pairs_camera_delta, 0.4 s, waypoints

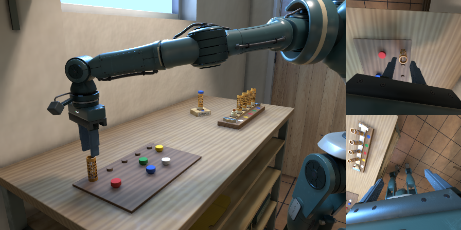R 661 -323 1111, 0 96 29, 100 -3 9, 110. L -218 89 710, 0 95 31, -71 -22 67, 37. Base. Camera 392, 0 -96 -29

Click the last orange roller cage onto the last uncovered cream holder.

R: position x=+0 y=+0 z=+0 | L: position x=+0 y=+44 z=+14 rotation rx=+0.0 ry=-0.1 rz=+0.1 | base forward=+0 left=+0 turn_left=+0.0
